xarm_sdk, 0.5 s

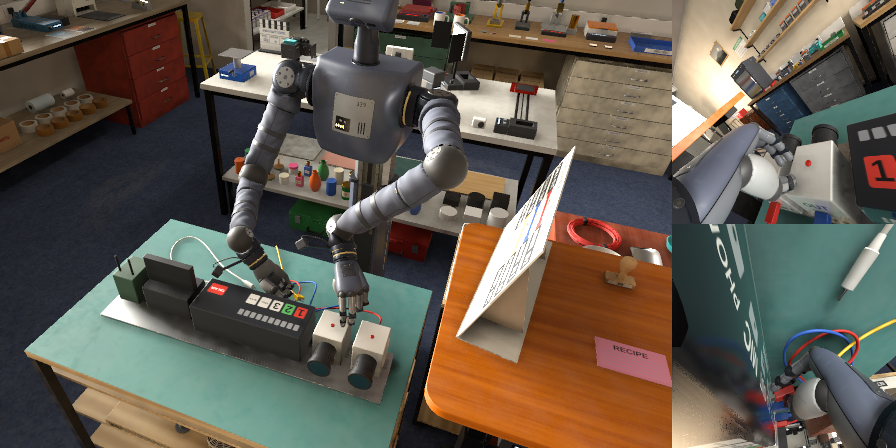R 544 26 45, 41 90 -17, -43 2 -90, 0, tips 1 42 121, 26 48 125, 8 61 129, -10 43 56, -22 41 51. L 566 207 122, 28 21 -94, -74 -57 -35, 17, tips 14 -30 125, 24 -62 125, 6 -62 125, -10 -40 66, -21 -40 60. Base. Camera 1264 497 979, -72 -34 -60, -45 89 4
right.set_servo_cartesian([543.6, 25.7, 45.0, -101.0, 23.5, -29.0])
right.set_gripper_position(0)
right.move_thumb(0.6, 42.5, 121.0)
right.move_index(26.1, 48.1, 125.0)
right.move_middle(7.8, 60.7, 128.9)
right.move_ring(-9.9, 43.1, 55.6)
right.move_little(-21.6, 41.5, 50.6)
left.set_servo_cartesian([566.0, 207.5, 121.6, -159.5, -0.4, -52.3])
left.set_gripper_position(153)
left.move_thumb(13.9, -29.7, 125.0)
left.move_index(23.6, -62.0, 125.5)
left.move_middle(6.0, -62.2, 125.3)
left.move_ring(-9.7, -40.2, 65.8)
left.move_little(-21.1, -39.5, 59.7)
base.move(0.0, 0.0, 0.0)

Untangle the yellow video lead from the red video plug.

right.set_servo_cartesian([546.2, 26.6, 43.3, -101.2, 23.7, -28.9])
right.move_thumb(18.4, 72.6, 108.0)
right.move_index(18.8, 32.8, 117.8)
right.move_middle(4.8, 34.7, 114.9)
right.move_ring(-10.0, 43.4, 55.4)
right.move_little(-20.9, 40.7, 51.1)
left.set_servo_cartesian([567.8, 208.9, 118.6, -159.5, -0.3, -52.2])
left.set_gripper_position(177)
left.move_thumb(16.9, -26.6, 125.1)
left.move_middle(6.4, -61.9, 125.2)
left.move_ring(-9.7, -40.0, 65.3)
left.move_little(-20.9, -39.5, 59.9)
base.move(0.2, 0.0, 0.0)
